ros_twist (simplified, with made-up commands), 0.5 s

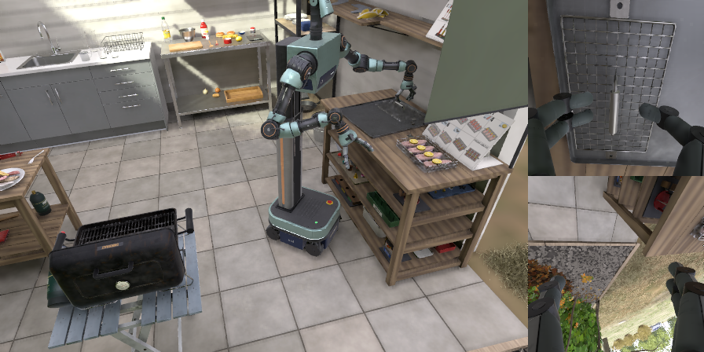R 427 -296 962, 57 0 -82, 46 83 32, 126, tips 0 -75 146, 12 74 147, -12 74 147. L 436 630 889, 0 0 -100, -64 -77 0, 53, tips 0 36 132, 12 -34 133, -12 -34 134. Base. Camera 801 -1687 1870, -45 67 -58, 85 52 -6

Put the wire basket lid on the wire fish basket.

right_twist: {linear: {x: -0.001, y: -0.001, z: 0.000}, angular: {x: 0.00, y: 0.00, z: 0.00}}
right_gripper: {position: 0.126}
right_thumb: {thumb_x: 0.000, thumb_y: 0.000, thumb_z: 0.000}
right_index: {index_x: 0.000, index_y: 0.000, index_z: 0.000}
right_middle: {middle_x: 0.000, middle_y: 0.000, middle_z: 0.000}
left_twist: {linear: {x: -0.001, y: -0.001, z: 0.001}, angular: {x: 0.00, y: 0.00, z: 0.00}}
left_gripper: {position: 0.053}
left_thumb: {thumb_x: 0.000, thumb_y: 0.000, thumb_z: 0.000}
left_index: {index_x: 0.000, index_y: 0.000, index_z: 0.000}
left_middle: {middle_x: 0.000, middle_y: 0.000, middle_z: 0.000}
cmd_vel: {linear: {x: -0.067, y: 0.061}, angular: {z: 0.000}}
